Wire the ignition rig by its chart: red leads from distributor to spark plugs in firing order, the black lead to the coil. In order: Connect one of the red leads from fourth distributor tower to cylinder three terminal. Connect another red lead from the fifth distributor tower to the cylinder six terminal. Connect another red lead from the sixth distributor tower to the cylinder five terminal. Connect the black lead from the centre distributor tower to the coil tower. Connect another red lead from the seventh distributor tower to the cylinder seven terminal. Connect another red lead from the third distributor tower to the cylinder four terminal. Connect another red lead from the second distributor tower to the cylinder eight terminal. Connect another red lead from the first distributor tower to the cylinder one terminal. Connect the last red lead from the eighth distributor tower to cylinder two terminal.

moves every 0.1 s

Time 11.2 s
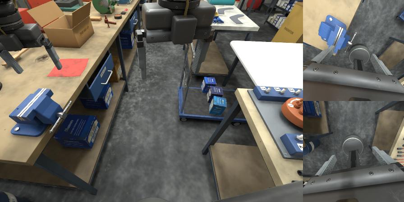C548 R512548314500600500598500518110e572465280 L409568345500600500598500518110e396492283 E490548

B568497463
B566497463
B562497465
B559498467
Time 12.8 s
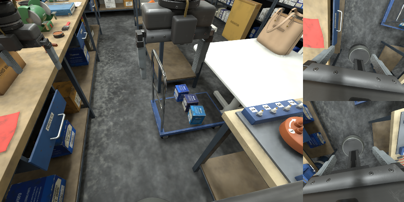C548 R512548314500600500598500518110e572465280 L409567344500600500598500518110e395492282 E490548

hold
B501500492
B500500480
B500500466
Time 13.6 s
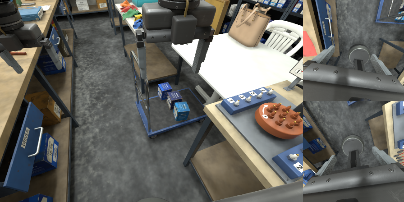C548 R512548314500600500598500518110e572465280 L409567345500600500598500518110e395493283 E490548

L501499499 B500500423
R501500500 B500500420
B500500421
L501500500 B501500423
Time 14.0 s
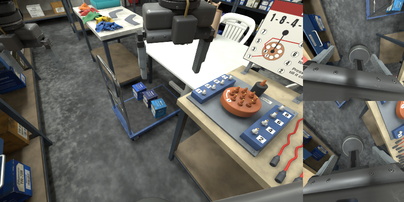C548 R512548314500600500598500518110e572465281 L410567345500600500598500518110e395492283 E490548

L500500500 B500500427
B500500433
B500500442
B500500452
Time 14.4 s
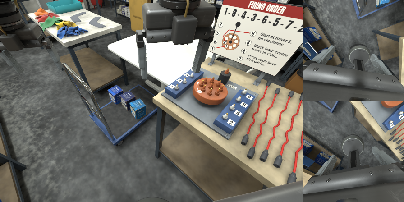C548 R512548314500600500598500518110e572465281 L410567345500600500598500518110e396493283 E490548

L499500499 B500500463
L498500499 B500500476
B500500489
R498499500 L497500499
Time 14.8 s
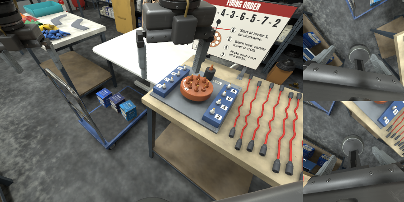C548 R512548314500600500598500518110e572465281 L409567345500600500598500518110e395493283 E490548

hold
R499500499 L499500499
hold
hold
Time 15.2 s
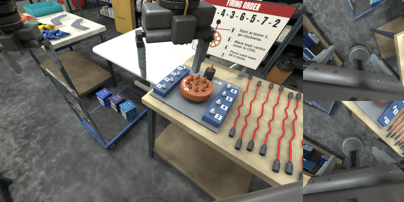C548 R512548314500600500598500518110e572465281 L409567345500600500598500518110e395493283 E490548

hold
hold
B500500499
B506500492
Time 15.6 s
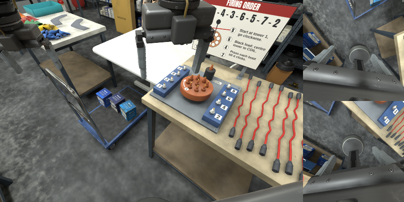C548 R512548314500600500598500518110e572465281 L409567345500600500598500518110e395493283 E490548

B516500478
B528499461
R502502506 L502502506 B539498447
B547498438
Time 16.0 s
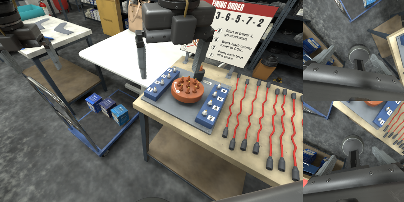C548 R512548314500600501598499518110e572465282 L409567345500600501598500518110e395493284 E490548

L502501504 B550497433
R501500500 L502500501 B550497431
B546497436
B539498446
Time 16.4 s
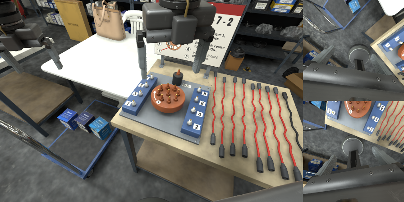C548 R512548314500600500598500518110e572465280 L410568345500600500598500518110e396493283 E490548

L500499497 B530499457
L498499497 B518499476
B507500488
R498498495 L497498494 B502500486
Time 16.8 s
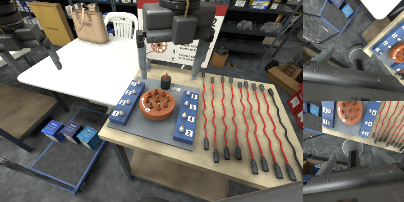C548 R512549314500600500598500518110e572465279 L409568345500600499598500519110e395492282 E490548

L499498496 B502500472
L502499500 B504500455
R504502504 B506499442
L504501504 B507499433
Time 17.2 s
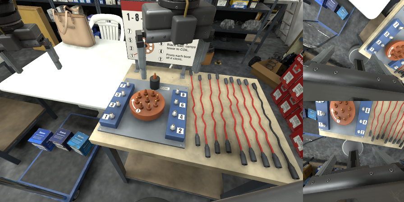C548 R512548314500600500598499518110e572465281 L409567345500600500598500518110e395493283 E490548

R502500501 B508499428
B508499427
L500499498 B508499429
B507499435
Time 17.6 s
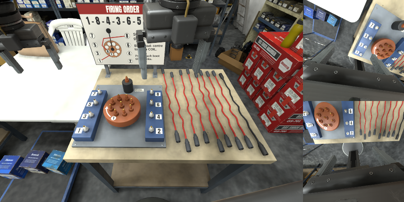C548 R512548314500600500598500518110e572465281 L409567345500600500598500518110e395493283 E490548

B506499444
B504499458
L498499498 B503499472
R498499497
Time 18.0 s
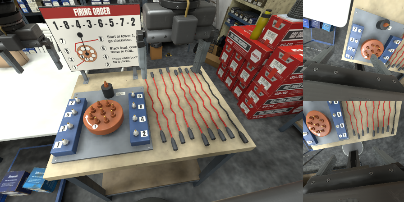C548 R512548314500600500598500518110e572465280 L409567345500600500598500518110e395493283 E490548

R497499498 L497500497
hold
hold
hold
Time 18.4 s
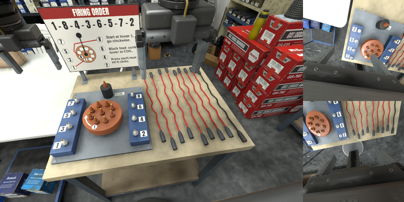C548 R512548314500600500598500518110e572465281 L409568345500600500598500518110e395493283 E490548

hold
R501502500 L501502500 B500500500
R500508500e500508500 L499508500e500508500
R499514500e500515500 L499515500e500515500
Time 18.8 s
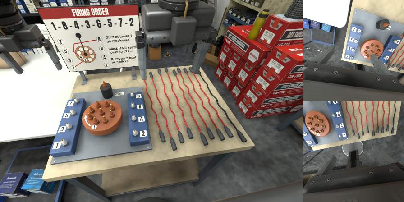C548 R512549314500600500598500518110e572465281 L409568345500600500598500518110e395493283 E490548

R499517500e500518499 L499517500e501518499
R500511500e500512499 L501511500e501512499
hold
hold
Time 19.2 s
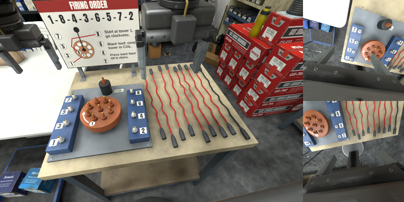C548 R511548314500600500598500518110e572465280 L409567345500600500598500518110e395493283 E490548

hold
hold
hold
hold
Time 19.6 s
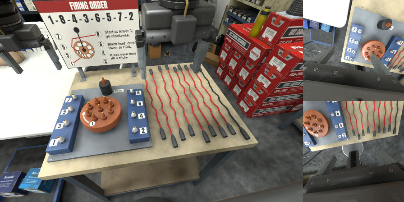C548 R512548314500600500598500518110e572465281 L409568345500600500598500518110e395493283 E490548

R499500501500501501500
R497502505501504502500
R494504511502509504500
R490507518503513506500
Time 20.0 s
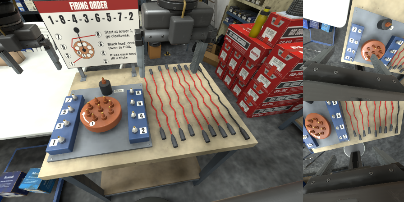C548 R510549316498600501599502513110e572466283 L409568345500600500598500518110e395493283 E490548

R487510524504518508500e504510523
R484512529505523510500e505514528
R482513535505528513500e507518532
R481514540504533516500e508521534
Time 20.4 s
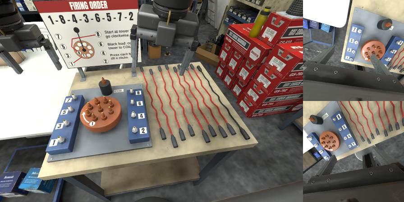C548 R504553327486599510597515484110e574471293 L409568345500600500598500518110e395493283 E490548

R481515545503537518500e510525538 L500499500
R483516548502541520500e511529539
R485517552501544523500e512533539
R489517555500547525500e513536539
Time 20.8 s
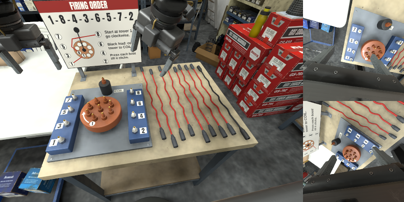C548 R497559345470592524568539437110e577482308 L409567345500600500598500518110e395493283 E490548

R494518556499547526500e513539537
R500519557498549528500e514543536
R507521557497549529500e515545532
R513521555497548529500e515545529
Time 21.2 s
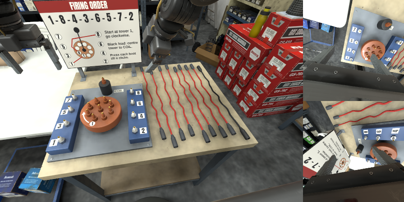C548 R496567367461580545499549413110e582498322 L409567345500600500598500518110e395493283 E490548

R519522552497546529500e514545525
R524522548498544528500e514545522
R527523543499541527500e514543518
R530522537500538525500e513540514
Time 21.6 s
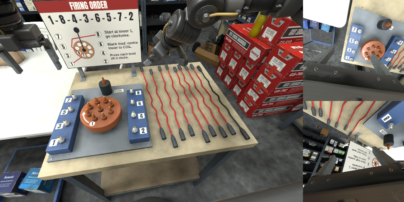C548 R505576387466568565434532432110e588515331 L409568345500600500598500518110e395493283 E490548

R530520531500533523500e512535510
R529519525501528520500e510531508
R526516520502524517500e508526506
R522513515502519513500e507522504
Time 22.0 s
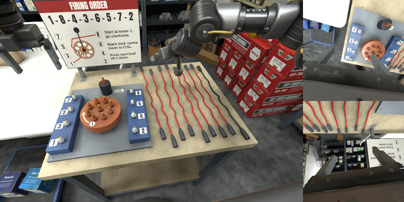C548 R516583397477559577407509465110e592528334 L409567345500600500598500518110e395493283 E490548

R516509511501514510500e504516503
R511506506501509506500
R505503502
hold
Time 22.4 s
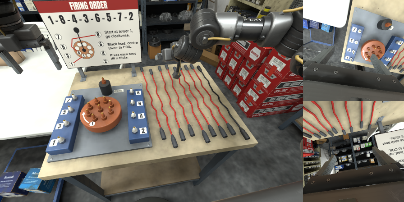C548 R521586400482556581402500478110e594533335 L409568345500600500598500518110e395493283 E490548

R500499500500500500500
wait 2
R500500500
L503505499500505499500
L511515497500515495500
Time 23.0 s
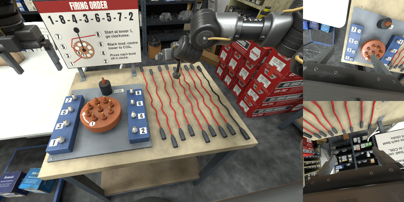C548 R521586401482556581402500479110e593533335 L410569344501600500599499514110e395493283 E490548

L522527493501528491500e474522502
L532535489504540486500e462533500
L540535484510549482500e453542496
L545528480516553480500e451546490
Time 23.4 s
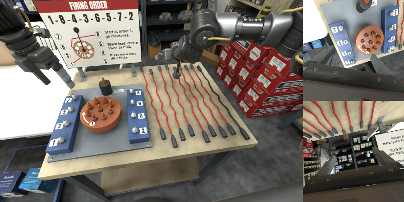C548 R521586401482556581402500478110e594533335 L423582340521598502590482459110e382504283 E490548

L546517477522553480500e450549485
L541506477526548482500e454548481
L532496479527540484500e460543478
L522492482524530488500e469533478
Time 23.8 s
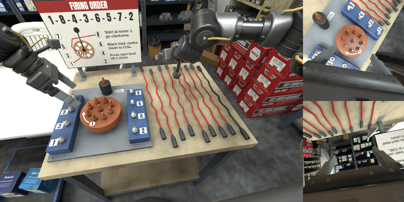C548 R521586401482556581402500478110e594533335 L438584331546588513544490411110e365522277 E490548

L514492487518520492500e479523483
L507495493510510496500
hold
hold
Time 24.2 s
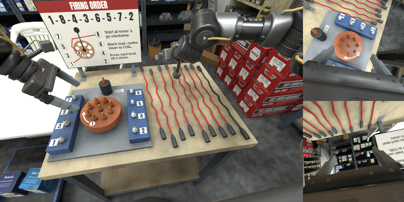C548 R521586401482556581402500478110e594533335 L440582329553583518532500405110e359528272 E490548

L501500500
hold
R497502500500500500460 L504499499500500500460
R482513506500499500460 L521496498500501502460
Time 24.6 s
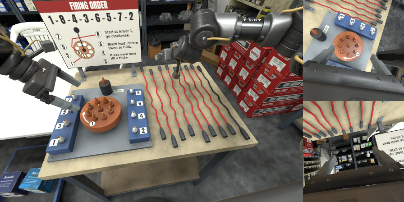C548 R520587401482556581402500478110e593533335 L441582329553583518532500405106e360528272 E490548

R466527512500499500460 L541493496499502504460
R456536516500499500460 L554491495498503506460
R454537517500499500460 L557491495498503506471e545474537
R455536516501498500460 L556490494498503506500e549473534
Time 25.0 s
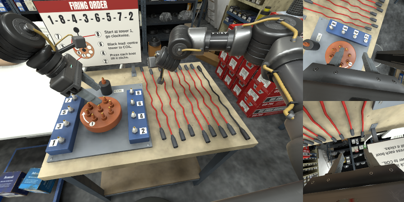C548 R503600407481557580403500477053e579541339 L462579327547587514528500404056e372520284 E490548

R456534516501498500470 L555489493499503506500e552473530
R461532521 L556489493499503506500
R469528529 L553490495499503505500
R479523535 L535494497498502503500
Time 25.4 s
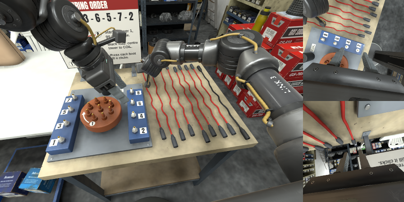C548 R489612416480556580403500476030e563550342 L483575325540591510524500403056e393510296 E490548

R486518535501499501500
R493509523 L500500499500500500500
R496503510
hold
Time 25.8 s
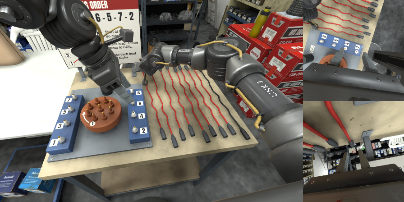C548 R487616424479556580403500475030e556555341 L484574324540591510524500403056e398509297 E490548

R502500500500500500500
hold
hold
hold
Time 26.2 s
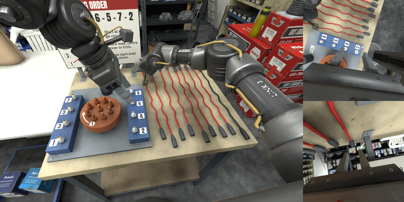C548 R487616424479556580403500475030e555555341 L484574324540591510524500403056e397509297 E490548

R499500500 L499499500
L499499500
hold
hold
hold
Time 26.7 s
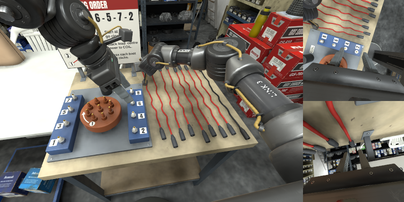C548 R486616424479556580403500475030e555555341 L484574324540591510524500403056e397509297 E490548

R497509515500501500500
R494518528500503500500
R494524527
R495522517
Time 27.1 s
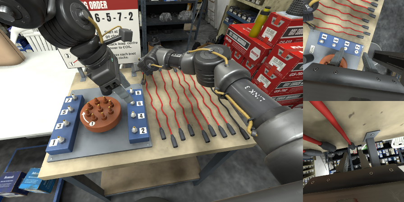C548 R485622432481556581403500477030e546561340 L484574324540591510524500403056e397509297 E490548

R499516507
R500510502
R500504500500500500500
hold
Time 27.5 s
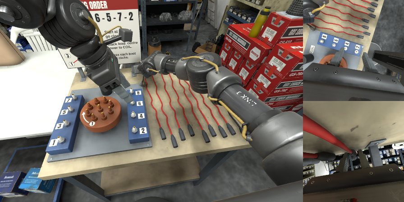C548 R484627434481556581403500477030e542566339 L484574325540591510524500403056e397509297 E490548

hold
R500500500500500500470
hold
hold
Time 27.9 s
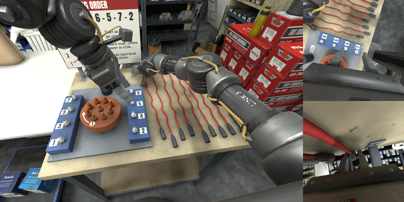C548 R484627434481556581403500477019e542566338 L484574325540591510524500403056e397509297 E490548

hold
L500500500
hold
hold
R515486498
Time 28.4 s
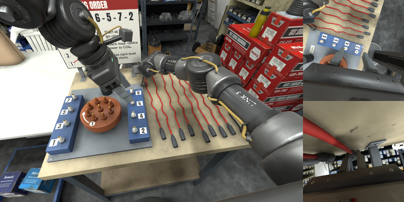C548 R485626433481556581403500477018e544565339 L484574324540591510524500403056e397509297 E490548

R529471497
R538458497498502502500
R534455495496504503500e536462505
R526449494494507505500
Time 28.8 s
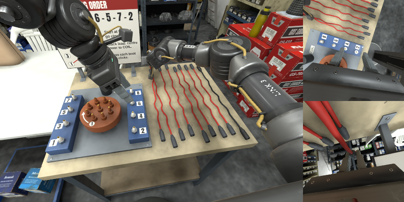C548 R497611432482558580402497481018e557554342 L484574325540591510524500403056e397509297 E490548

R517445491492508506500
R511444487490510507500
R511444482489511508500
R511445478488512509500
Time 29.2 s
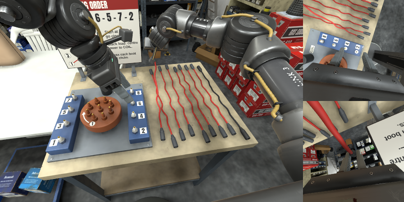C548 R502590427486566574401485495018e563540341 L484574325540591510524500403056e397509297 E490548

R511445476487512510500
R510447476487513510500
R510451476487513510500
R511457476487513510500e496464489
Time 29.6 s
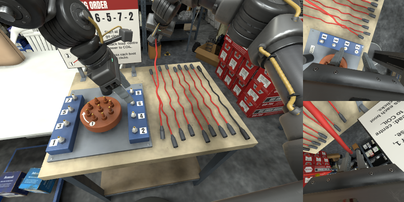C548 R507570418488576564405472514018e563527338 L484574325540591510524500403056e397509297 E490548

R514463476487513511500e500462488
R516471477487513511500e504465487
R518477478487513510500e506470487
R519484479487513510500e509476489
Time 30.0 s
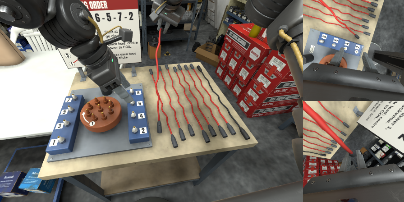C548 R513559409487584552414464536018e565514333 L484574325540591510524500403056e397509297 E490548

R520489481487513510500e513480490
R522494481486513510500e517484490
R522496481487512510500e519487491
R522498481487513511500e522488491
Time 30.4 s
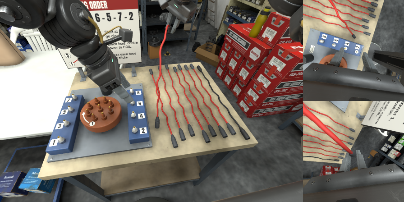C548 R521557401483590540428461557018e571507329 L484574325540591510524500403056e397509297 E490548

R522498481487513511500e523489491
R522498481487512510500e523490491
R522500481487512510500e525492490
R524503481487512510500e528494490
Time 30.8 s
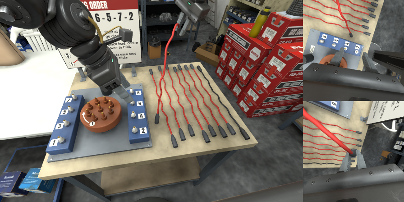C548 R530557394476593528445463575018e581503326 L484574325540591510524500403056e397509297 E490548

R525505480487513510500e532497489
R527508479487513510500e535502490
R528511479487513511500e538509492 L502502501
R529514480487512511500e540514492 L512511510499500503500
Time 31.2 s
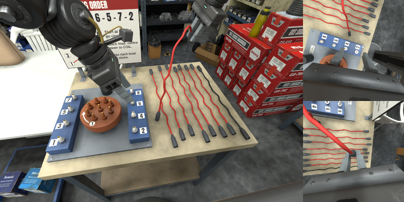C548 R541560386466593517464471589018e595504322 L484575325540591510524500403056e397509297 E490548

R530517479487512511500e542515490 L524522520499500506500
R531519479487512510500e542517488 L532528527498500507500
R533520479487513510500e542521487 L534530527498500508500
R531519478487513510500 L532530527498500508500
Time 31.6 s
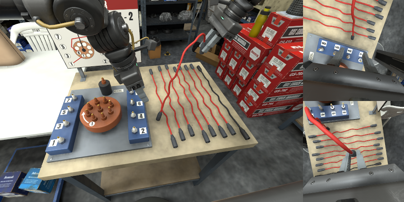C548 R553567378456589508483483597018e611511317 L496586335530595507524499403056e414512305 E490548

R530518478487512510500 L529529525499500507500
R529518479487512511500 L522528519500500505500
R528518480488512510500 L515527513500500503500
R519511487492508507500 L507517506
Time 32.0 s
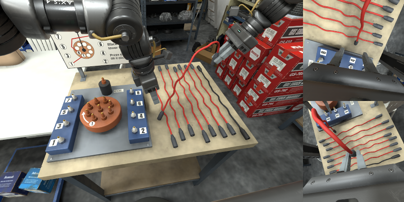C548 R564575370445583502501499600018e626522311 L504597342524597505524499403056e431517310 E490548

L502507502
R499499499
hold
hold
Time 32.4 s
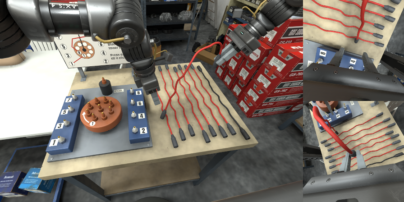C548 R565575369444583501502500600018e629523310 L505597342524597506524500403056e433519311 E490548

hold
hold
R501500499 L502499499
R501500499
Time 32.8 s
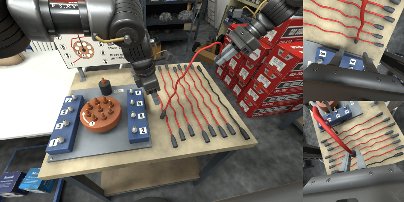C548 R565575369444583501502500600018e629523310 L505597342524597506524500403056e433518311 E490548

hold
hold
hold
R500499500 L500500500
L502505500500500500484
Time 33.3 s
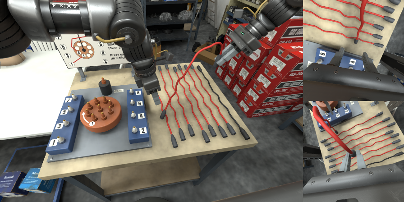C548 R566575369444583501502500600018e629523310 L505597342524597506524500403056e433518311 E490548

L508521499499500497500e502513505
L513538497498500495482
L516547497498500494500
L516546498498499495500
